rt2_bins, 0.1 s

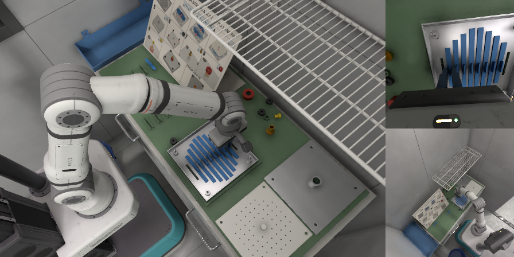R 511 -170 38, 0 1 -100, -100 0 0, 10. Base. Camera 262 -434 868, 21 41 -89, 80 -60 -9

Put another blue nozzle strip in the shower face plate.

0 126 139 136 128 128 128 205 128 128 128
